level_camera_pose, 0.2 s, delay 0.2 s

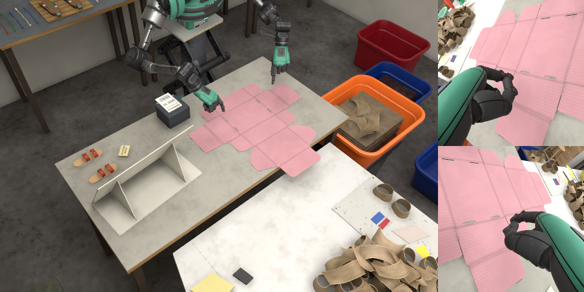R -38 1210 1247, -7 100 1, 97 7 -22, 0, tips 35 81 95, 29 113 120, 5 39 71, -10 36 68, -23 37 66. L 279 1211 1495, 1 100 7, 5 -7 100, 0, tips 33 -78 95, 28 -106 124, 5 -40 64, -10 -38 58, -22 -38 54. Base. Camera 1341, 1 76 65, 100 -1 0
R490803562493600501597507478000t500500500i500500500m500500500r500500500l500500500 L570803624501600507505493600000t500500500i500500500m500500500r500500500l500500500 B500500500

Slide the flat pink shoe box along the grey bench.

R491806558t498497500i500498501m500501493r500501491l501501488 L573806622i501496498
